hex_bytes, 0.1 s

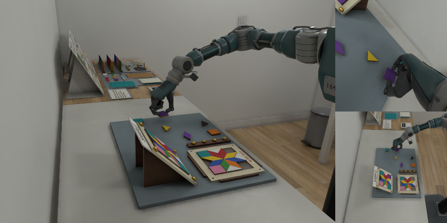R -14 427 1049, -1 100 0, -83 -1 -56, 20, tips 17 22 107, 17 69 108, 6 44 69, -10 40 61, -21 39 56. Base. Camera 1287, 1 37 93, 100 -2 0

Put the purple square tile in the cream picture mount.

9127F37F37FC7FF6EDF2C8008008008008008008008017E8800800800800800800800800800
